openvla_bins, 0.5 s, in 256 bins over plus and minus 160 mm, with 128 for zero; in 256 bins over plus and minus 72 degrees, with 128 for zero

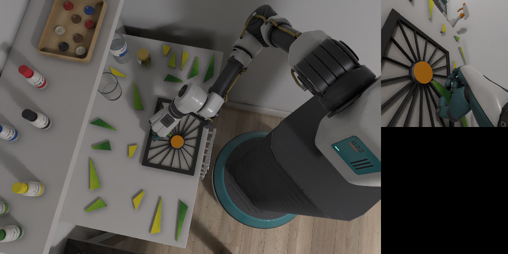R -105 5 1055, -26 5 96, -65 73 -22, 15, tips 17 26 107, 17 68 108, 6 44 74, -10 40 64, -21 39 59. Base. Camera 1038, -1 -25 -97

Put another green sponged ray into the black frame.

73 120 115 124 129 118 42 128 127 127 128 128 128 128 128 128 128 128 129 128 128 128 128 128 128
